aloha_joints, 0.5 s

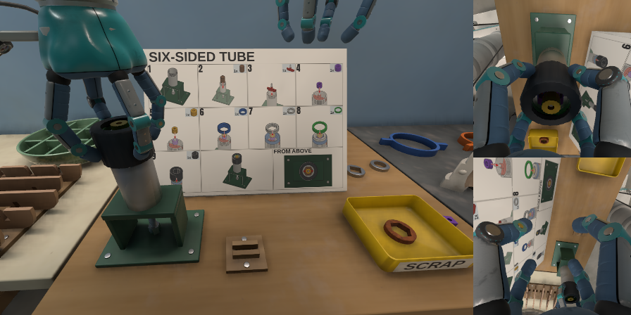R joints 102 64 -86 105 -70 85 109, 439 -220 293, -1 0 -100, -66 75 1, 63, tips 0 -38 123, 38 0 123, 0 38 123, -38 0 123. L joints 86 32 -75 101 -90 88 121, 400 45 183, 0 0 -100, 83 56 0, 53, tips 0 32 123, 34 0 123, 0 -34 123, -32 0 123. Torso joints 476. Base. Head -16 32. Camera 163 -25 290, 81 -23 -53, -28 -96 0
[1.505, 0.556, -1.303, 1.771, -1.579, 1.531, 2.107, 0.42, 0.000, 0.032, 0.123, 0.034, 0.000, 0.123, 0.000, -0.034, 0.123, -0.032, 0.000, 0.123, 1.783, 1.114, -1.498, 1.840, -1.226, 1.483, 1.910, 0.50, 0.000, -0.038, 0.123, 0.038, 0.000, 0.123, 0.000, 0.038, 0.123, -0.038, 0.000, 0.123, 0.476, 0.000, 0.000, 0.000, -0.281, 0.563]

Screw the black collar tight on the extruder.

[1.509, 0.551, -1.307, 1.767, -1.578, 1.533, 1.162, 0.28, 0.000, -0.005, 0.102, -0.014, 0.000, 0.089, 0.000, 0.014, 0.089, 0.015, 0.000, 0.089, 1.783, 1.115, -1.497, 1.841, -1.226, 1.483, 1.910, 0.49, 0.000, -0.038, 0.123, 0.038, 0.000, 0.123, 0.000, 0.038, 0.124, -0.038, 0.000, 0.123, 0.476, 0.000, 0.000, -0.001, -0.282, 0.562]
